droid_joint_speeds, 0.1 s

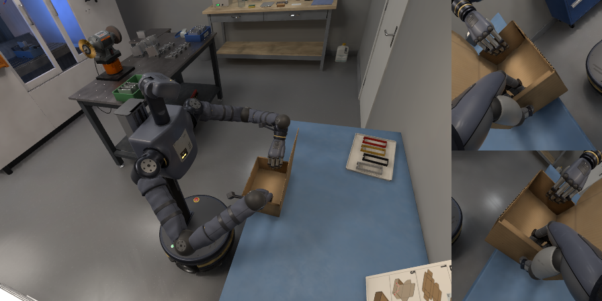R joints 53 34 -40 94 86 -91 -45, 518 -125 865, 0 0 -100, -2 100 0, 9, tips 15 40 122, 20 65 124, 4 64 124, -13 63 121, -27 73 110. L joints 59 37 -46 90 94 -89 -51, 525 144 869, 0 0 -100, 8 100 0, 7, tips 15 -43 123, 20 -64 124, 4 -66 124, -12 -64 122, -27 -73 109. Torso joints 590. Base. Camera 691 -714 1783, -33 66 -67, 93 34 -12

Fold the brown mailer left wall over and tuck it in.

[0.01, -0.02, -0.05, -0.03, -0.04, -0.01, -0.02, 1.00, 0.000, 0.000, 0.000, 0.000, 0.000, 0.000, 0.000, 0.000, 0.000, 0.000, 0.000, 0.000, 0.000, 0.000, 0.000, -0.01, 0.02, 0.01, 0.00, 0.01, 0.00, -0.02, 1.00, 0.000, 0.000, 0.000, 0.000, 0.000, 0.000, 0.000, 0.000, 0.000, 0.000, 0.000, 0.000, 0.000, 0.000, 0.000, 0.000, 0.000, 0.000, 0.00]
